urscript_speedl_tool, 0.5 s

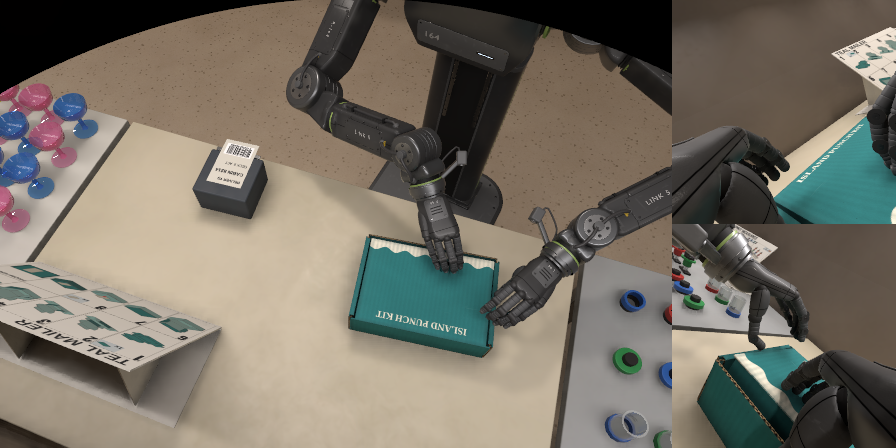R 200 855 423, 25 94 -22, 16 -26 -95, 69, tips 12 2 105, 17 81 106, 3 86 105, -11 82 102, -23 80 90. L 260 838 309, -55 81 -21, 53 53 66, 52, tips 13 -7 102, 18 -72 105, 4 -72 105, -11 -73 103, -23 -75 92. Base. Camera 942, -2 87 49, 100 2 0

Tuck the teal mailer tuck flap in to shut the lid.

speedl(in_tool([-0.002, -0.003, 0.009, 0.00, 0.00, 0.00]), a=5) # right
rq_move(34) # right
set_thumb([0.001, -0.019, -0.002]) # right
set_index([0.002, 0.003, -0.002]) # right
set_middle([0.000, -0.005, -0.001]) # right
set_ring([0.000, 0.001, 0.001]) # right
set_little([0.000, 0.000, 0.000]) # right
speedl(in_tool([0.000, 0.000, 0.000, 0.00, 0.00, 0.00]), a=5) # left
rq_move(52) # left
set_thumb([-0.003, 0.000, 0.000]) # left
set_index([0.000, 0.000, 0.000]) # left
set_middle([0.000, 0.000, 0.000]) # left
set_ring([0.000, 0.000, 0.000]) # left
set_little([0.000, 0.000, 0.000]) # left
set_base([0.000, 0.000, 0.000])
